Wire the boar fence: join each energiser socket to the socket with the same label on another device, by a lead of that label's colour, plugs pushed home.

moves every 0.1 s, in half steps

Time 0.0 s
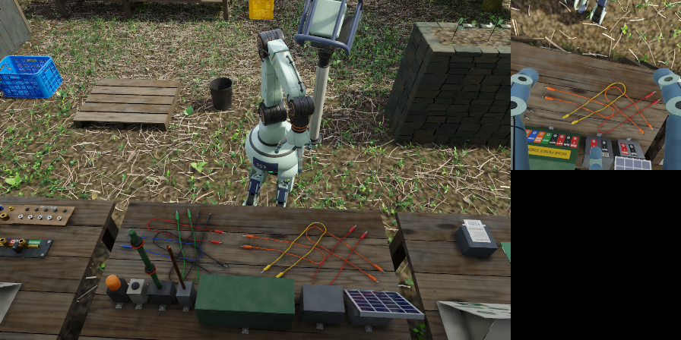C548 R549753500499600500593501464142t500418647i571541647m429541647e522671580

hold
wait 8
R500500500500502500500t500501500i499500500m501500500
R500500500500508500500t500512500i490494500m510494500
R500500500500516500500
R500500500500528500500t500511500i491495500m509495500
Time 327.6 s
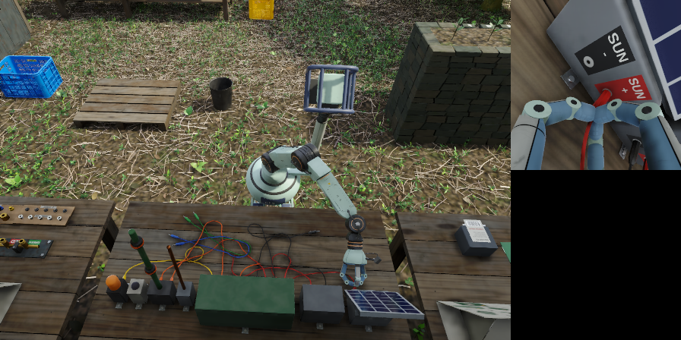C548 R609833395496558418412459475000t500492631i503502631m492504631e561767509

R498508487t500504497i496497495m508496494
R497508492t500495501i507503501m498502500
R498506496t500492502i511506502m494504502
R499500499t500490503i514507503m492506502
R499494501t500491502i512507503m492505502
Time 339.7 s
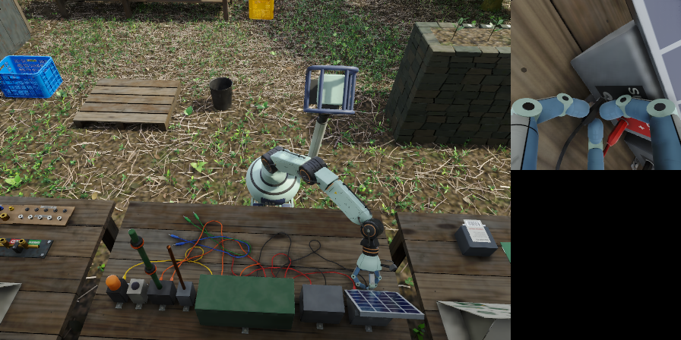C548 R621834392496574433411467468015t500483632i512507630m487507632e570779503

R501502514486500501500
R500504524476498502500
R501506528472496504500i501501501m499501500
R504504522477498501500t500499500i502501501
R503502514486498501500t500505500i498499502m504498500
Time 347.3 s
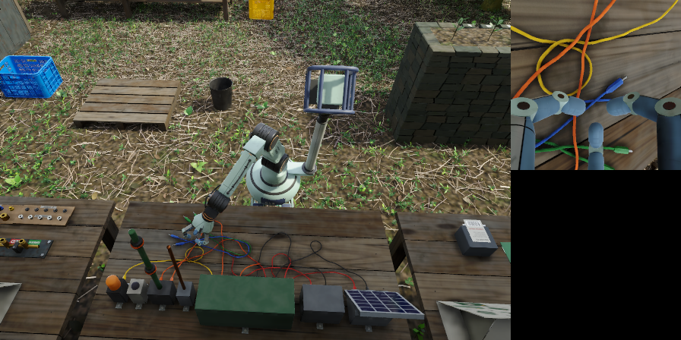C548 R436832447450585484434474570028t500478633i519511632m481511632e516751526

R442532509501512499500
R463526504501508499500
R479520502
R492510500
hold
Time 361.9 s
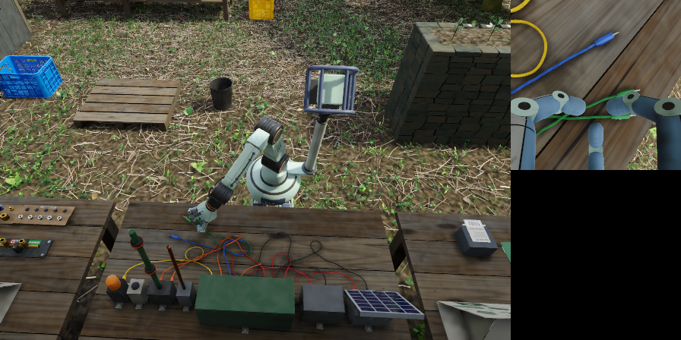C548 R441830466450586504486487598028t500478633i519511633m481511633e520748531

R478524524518542495500
R481524518515534495500
R482524516511526497500
R485524513507516498500
R489522512504510498500
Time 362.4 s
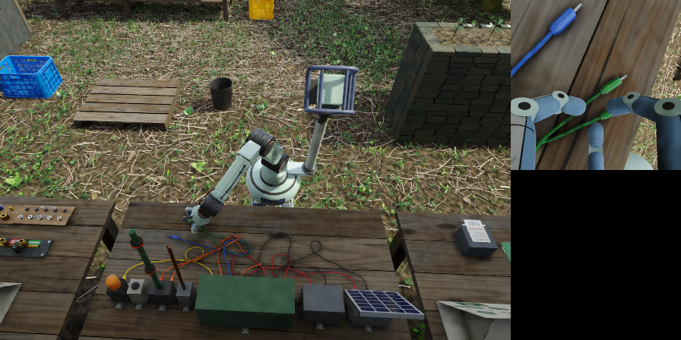C548 R436836472457586528513475596028t500478633i519511633m481511633e511755521

R495512506
hold
hold
R481496512
R457494526
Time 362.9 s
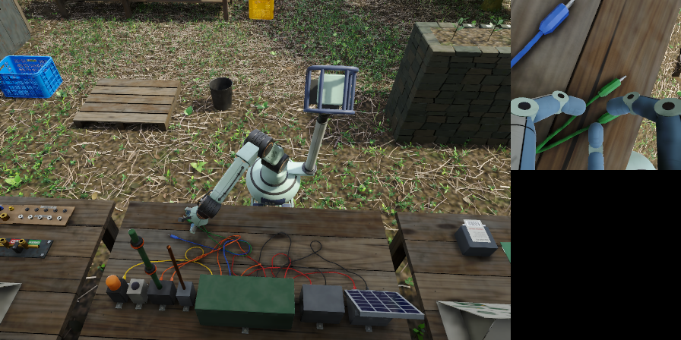C548 R433837474458586530515474595028t500478633i519511633m481511633e510756521

R441500538
R438506541
R452516532
R471524520
R485524505
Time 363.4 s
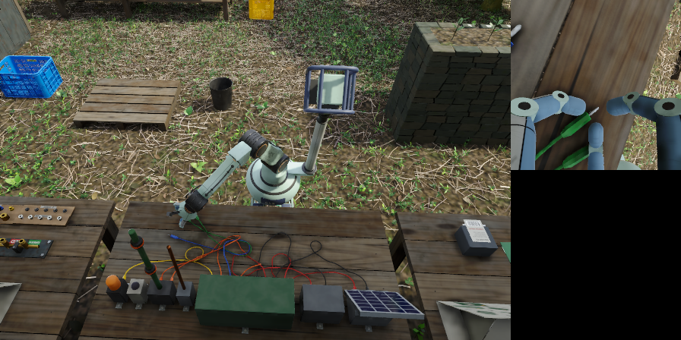C548 R420840482459586530515475596028t500478633i519511633m481511633e504757522

R490518493
R486508479
R483502468
R488494472
R501484484501498501500
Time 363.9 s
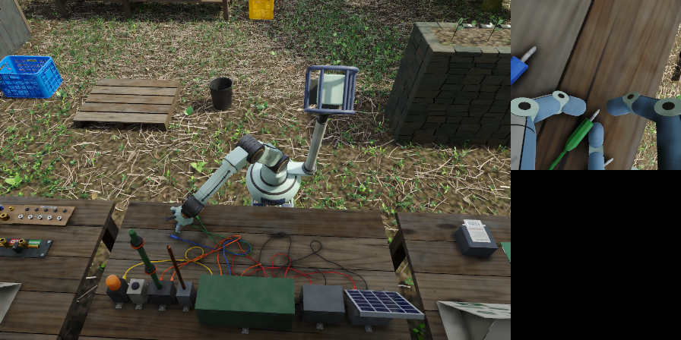C548 R416842477458586530515474595028t500478632i519511633m481511633e500761518

R525476488501494501500
R546476483499490501500
R556482481500490500500
R555490485500490500500
R543496488
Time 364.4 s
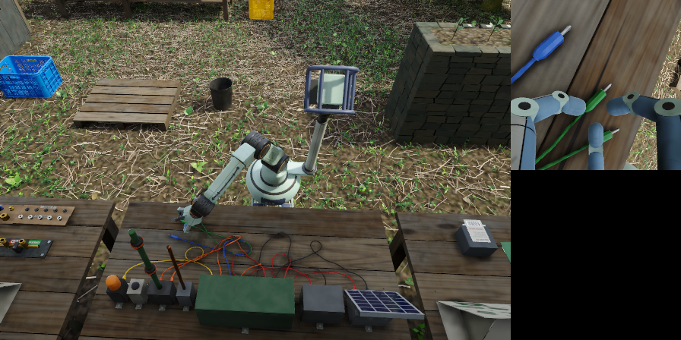C548 R428837473455585526508474596028t500478632i519511633m481511633e508757521

R532498492500498500500
R517500494
hold
hold
R486502506500496497500t500504500i497498500m504498500
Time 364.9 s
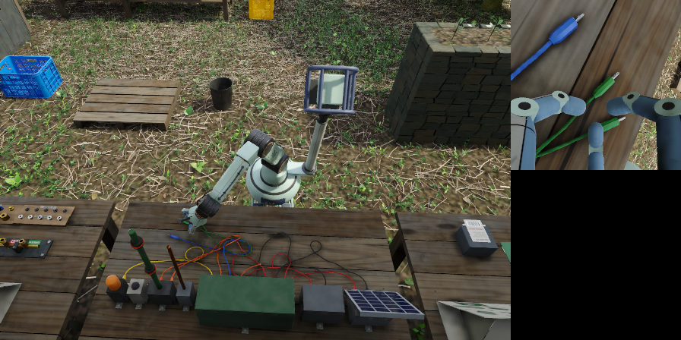C548 R432837472455585526507474596028t500478632i519511633m481511633e510755521

R472504510500494497500t500501499i497498498m503498498
R465510511500492500500t500503500i497498500m503498500
R468516511500490500500t500501499i497498498m502499498
R476518511t500502501i499499501m501500501
R487518505t500501499i498498499m502499499
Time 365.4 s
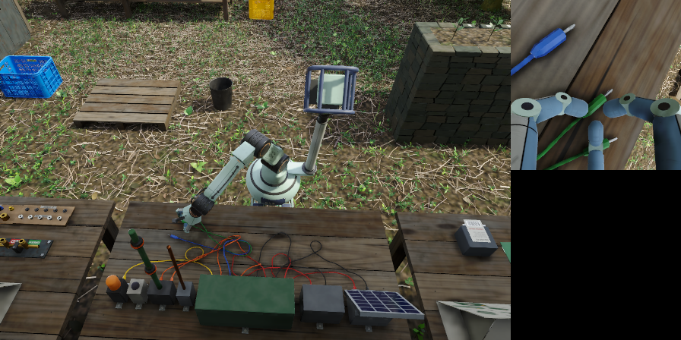C548 R424840474455586523500474597020t500481632i515509632m484509631e507756521

R496518502t500499501i501500501m499501501
R500518500t500502499i497498499m502498499
R500516500t500504501i497498501m503498501
R500512500i496498501
R500514503t500504501i501501501m503498501
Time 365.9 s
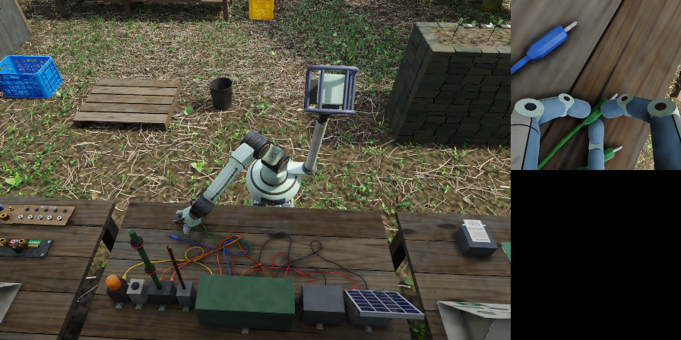C548 R424843474454586523500475597015t500485632i514507632m487508632e506757520

Rt500502500m499500500
R499516501t500501499i497499499m502498498
Rt500502498i494497497m503497497
Rt500501499m503496498
R499512501i494497498
R499504501i497498500
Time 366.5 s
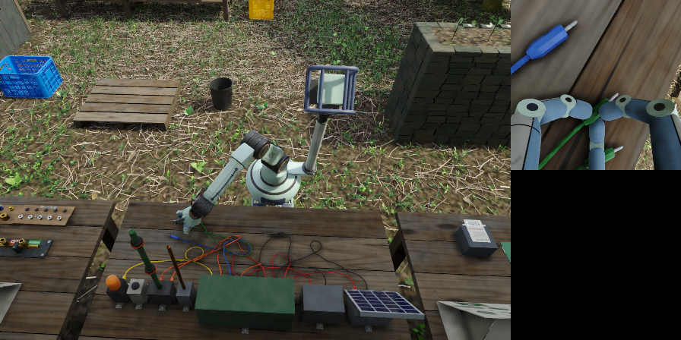C548 R424843474454586523500475597011t500486632i511506629m488508632e506757520

R499494501
R499484501t500502499i500500502
R500476500t500503498i499500501m504496497
R501468501t500504498i498500500m505496497
R500464500i498499500
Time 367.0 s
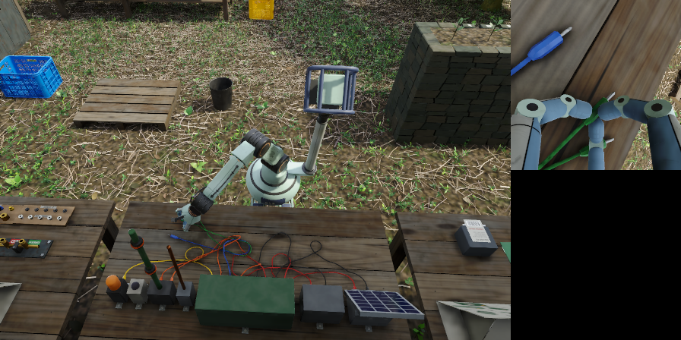C548 R424838474454586523500474597010t500486632i510506631m488507632e507756522

R500464500m505495496
R500472500
R500484500
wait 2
R500500500
hold
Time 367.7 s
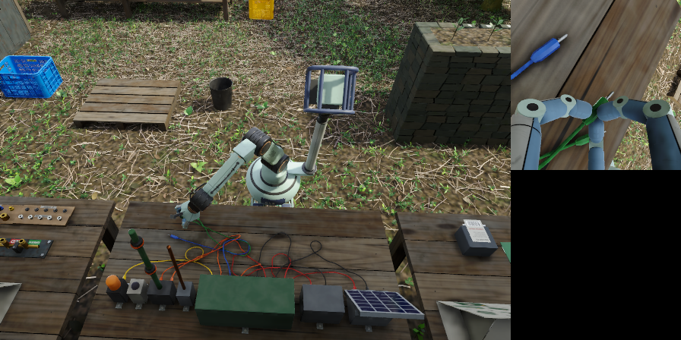C548 R424832474454586523500474597009t500486632i509505631m488507632e508755523

R501498499500498500500t500505497m506494495
R504484490500492500500
R505468480501484501500m506493494
R507466471500472503500i499499500
R510472466500462503500
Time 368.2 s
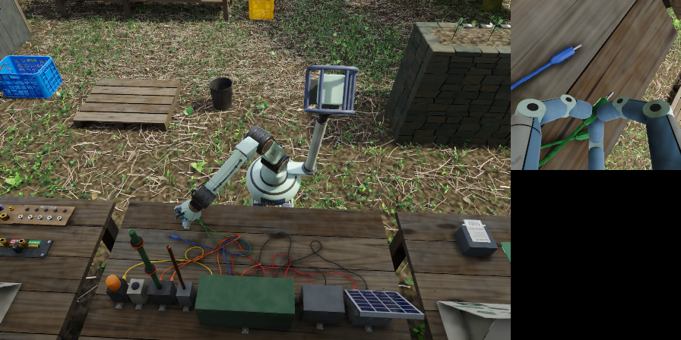C548 R425827469450585515485474595009t500486632i509505631m488507632e510754524

R514478461502454504500t500506496
R514484456500450506500
R514486450499450504500m507493493
R515490446499450504500t500507495i498498499m508492492
R516496441499450504500m509491492
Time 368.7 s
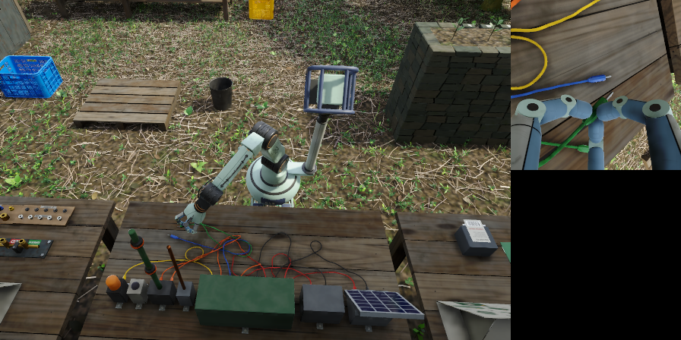C548 R429823455445583491445472578009t500486632i509504630m488507632e515750528

R517498440499448504500t500506496i501500501m507493494
R516500439499448504500i500500501m508492493
R516502436497450506500t500507495i499499501m509491492
R516506433496450504500t500508495i498499500m509490491
R514508434497448503500t500508494
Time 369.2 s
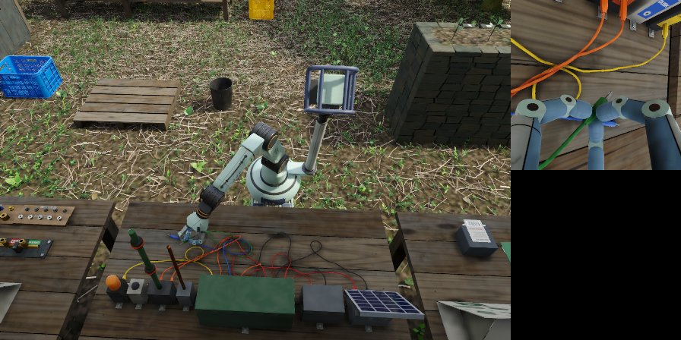C548 R435824437453581465416470545009t500486632i509504630m488507632e515751527

R513508436497450503500
R512512437497452503500i499499500
R510512442496454502500
R509514446496454502500
R508516444496454502500
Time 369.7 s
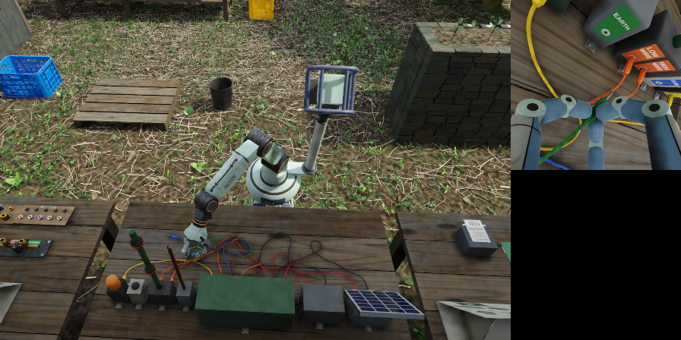C548 R439827420471579445405469505009t500486632i509504630m488507632e510755522

R508518444496452502500
R505518447496454502500i500500501m509490490
R504518455496458502500
R503520456496464502500
R501522460497472500500
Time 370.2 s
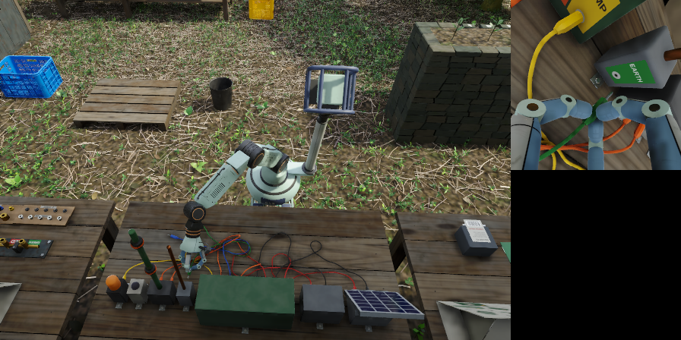C548 R441832407493577436410468471009t500486632i509504630m488507632e500765514

R500520467499484499500t500506496i502501502m507493493
R501516479499492499500
R501508490m507492493
R500502497
hold
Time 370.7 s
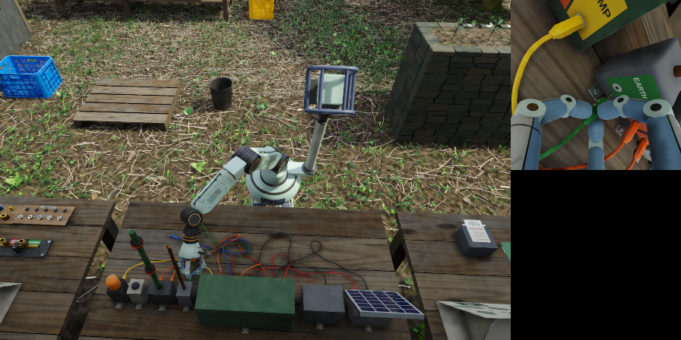C548 R442835403497576435412468466010t500486632i510505632m488507632e496770510

hold
R500500497
R500498492501502501500
R498500490
R498500493
R500500494501502499500
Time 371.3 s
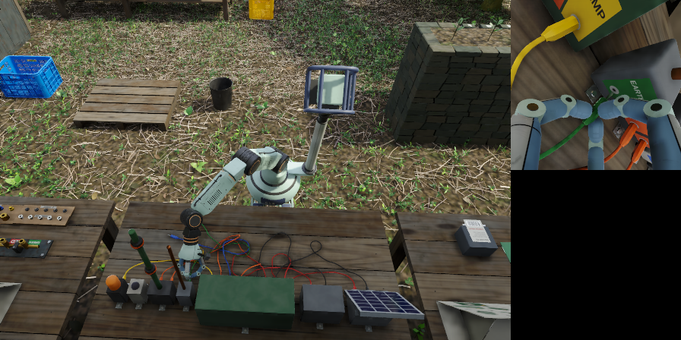C548 R441835401496577436411468467010t500486632i511505632m488507632e496771509

R500500492
R500502492
R500500492
R498498490
R498500487
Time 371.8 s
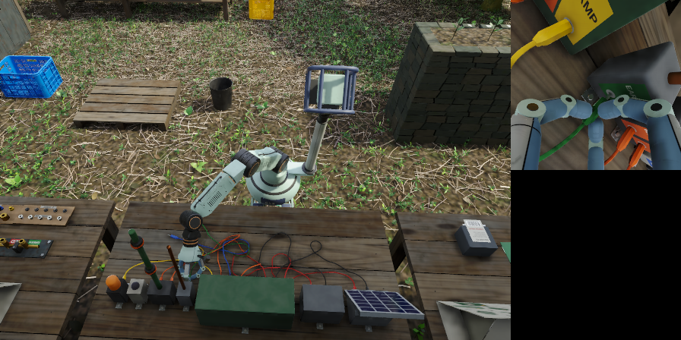C548 R441835399496577437411469467010t500486632i511505632m488507632e495773508

R500502489
Rt500507495i498499499m508492492
Rt500508494i497498498m509492491
Ri496497498m510491491
Rt500507495i498498499m508492492
Rt500505497m506495495
R500500497t500501499i499500500m501499499
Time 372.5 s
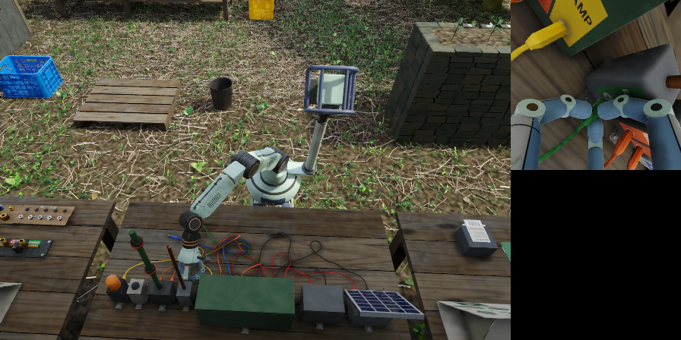C548 R441835398496577436411469467010t500486632i510505631m488506632e495774507

R500500497499498501500t500498500i502501500m499501500
R500502503493498502500t500497500i503502500m498501500
R502502513486498501500
R504504522475498501500
R501506528468498503500i502501500
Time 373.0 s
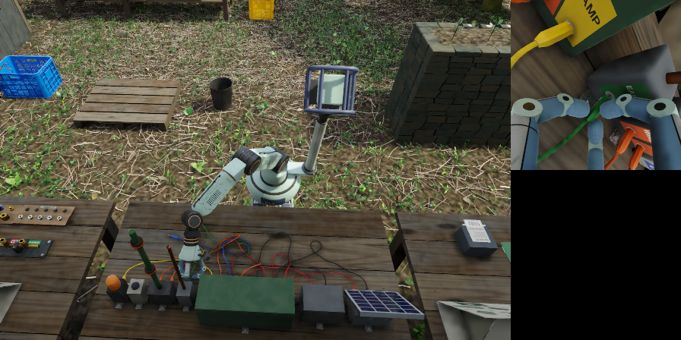C548 R442835400497569428412465469015t500483632i513507631m486507632e497770510

R498506526472500504500i501501500m499501500
R499504518482500502500t500505500i497499501m504498500
Rt500505501m504498501
R500500503
R500500500499500501500t500504500i496498500m504498500
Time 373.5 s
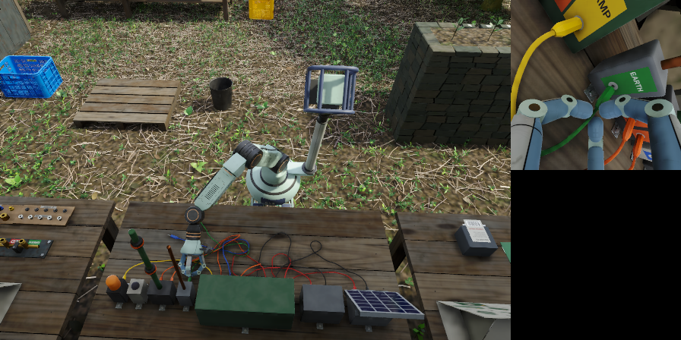C548 R442835404497558419412459475009t500487633i511506632m489506633e498766514

R500500497t500505500i496498500m505498500
Ri496498500m505498500
R500498497t500505500i496498500m505497500
R500498494t500505500i496497500m501499500
R500500492t500500499i496497500
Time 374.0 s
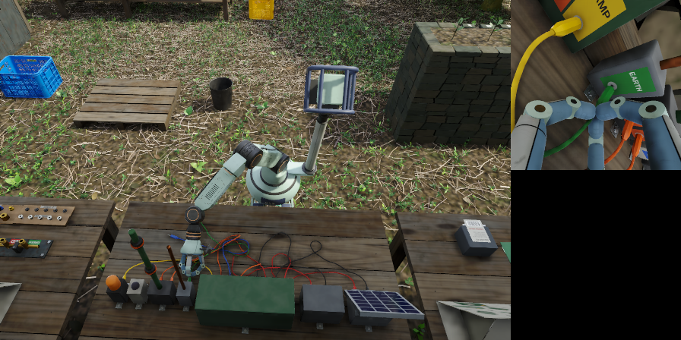C548 R441835403496558418412459475001t500492634i507504633m492505634e498766514

R499500486i495497500
R499500480i495497499
R499500477t500505497i496498496m506498496
R498500476t500511494i492495492m513495491
R499504475t500514491i489494489m517493487
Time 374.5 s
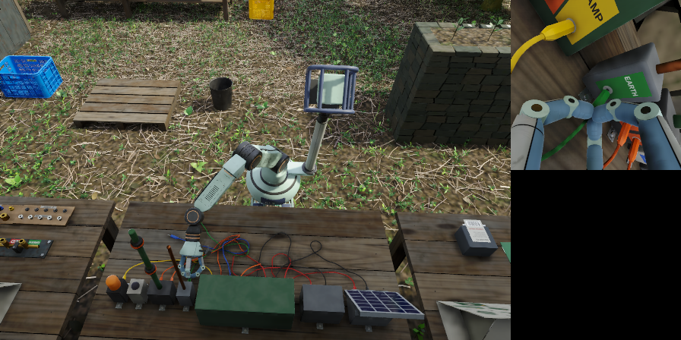C548 R441834401496558418412459475001t500489633i503502632m490504633e497767513

R498504473t500511494i492495493m513494491
R499504475t500508496i495497496m510496495
Rt500507497i497498498m508497497
R499508477
hold
